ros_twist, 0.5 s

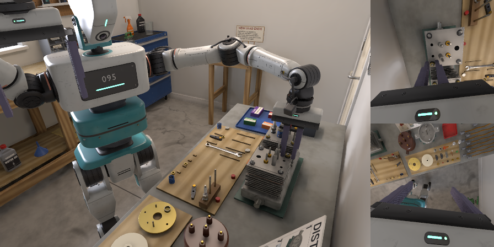R 420 -200 461, 0 0 -100, 0 -100 0, 128. L 601 403 161, 0 0 -100, -90 -44 0, 21. Base. Camera 953 -205 652, -73 46 -50, 55 83 -5

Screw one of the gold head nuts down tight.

right_twist: {linear: {x: 0.000, y: 0.000, z: 0.000}, angular: {x: 0.00, y: 0.00, z: 0.00}}
right_gripper: {position: 0.128}
left_twist: {linear: {x: 0.000, y: -0.001, z: 0.000}, angular: {x: 0.00, y: 0.00, z: 0.27}}
left_gripper: {position: 0.000}
cmd_vel: {linear: {x: 0.000, y: 0.000}, angular: {z: 0.000}}
